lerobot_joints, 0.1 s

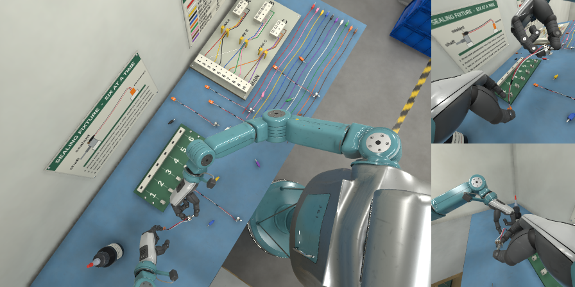R joints 61 11 -46 78 80 -66 25, 507 80 234, -48 59 -66, 80 60 -5, 8, tips 15 31 124, 15 62 125, 7 45 62. L joints 60 27 -34 65 77 -80 -22, 582 177 162, -25 -25 -94, -70 71 0, 20, tips 15 -23 125, 15 -71 126, 6 -44 74. Torso joints 330. Base. Camera 442 7 1139, 6 -19 -98, -96 -28 0
{"right_j1.pos": 61.3, "right_j2.pos": 10.8, "right_j3.pos": -46.1, "right_j4.pos": 77.9, "right_j5.pos": 80.2, "right_j6.pos": -66.0, "right_j7.pos": 25.1, "right_grip.pos": 9, "right_thumb_x.pos": 14.9, "right_thumb_y.pos": 30.5, "right_thumb_z.pos": 124.0, "right_index_x.pos": 15.2, "right_index_y.pos": 62.4, "right_index_z.pos": 125.4, "right_middle_x.pos": 6.6, "right_middle_y.pos": 45.0, "right_middle_z.pos": 62.4, "left_j1.pos": 60.5, "left_j2.pos": 27.0, "left_j3.pos": -33.8, "left_j4.pos": 65.0, "left_j5.pos": 77.4, "left_j6.pos": -79.7, "left_j7.pos": -21.5, "left_grip.pos": 21, "left_thumb_x.pos": 15.1, "left_thumb_y.pos": -22.7, "left_thumb_z.pos": 124.8, "left_index_x.pos": 15.0, "left_index_y.pos": -71.3, "left_index_z.pos": 125.8, "left_middle_x.pos": 6.4, "left_middle_y.pos": -43.7, "left_middle_z.pos": 73.7, "t1.pos": 330.0, "forward.pos": 0.0, "left.pos": 0.0, "turn_left.pos": 0.0}

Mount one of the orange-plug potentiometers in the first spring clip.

{"right_j1.pos": 58.3, "right_j2.pos": 11.6, "right_j3.pos": -42.6, "right_j4.pos": 79.1, "right_j5.pos": 85.6, "right_j6.pos": -65.9, "right_j7.pos": 23.4, "right_grip.pos": 0, "right_thumb_x.pos": 15.9, "right_thumb_y.pos": 43.6, "right_thumb_z.pos": 120.2, "right_index_x.pos": 17.2, "right_index_y.pos": 49.0, "right_index_z.pos": 121.3, "right_middle_x.pos": 6.6, "right_middle_y.pos": 45.0, "right_middle_z.pos": 62.4, "left_j1.pos": 60.3, "left_j2.pos": 26.9, "left_j3.pos": -33.8, "left_j4.pos": 64.8, "left_j5.pos": 77.3, "left_j6.pos": -79.6, "left_j7.pos": -21.7, "left_grip.pos": 21, "left_thumb_x.pos": 14.9, "left_thumb_y.pos": -22.8, "left_thumb_z.pos": 124.8, "left_index_x.pos": 15.3, "left_index_y.pos": -71.1, "left_index_z.pos": 125.8, "left_middle_x.pos": 6.4, "left_middle_y.pos": -43.8, "left_middle_z.pos": 73.6, "t1.pos": 330.0, "forward.pos": -0.1, "left.pos": -0.1, "turn_left.pos": 0.0}
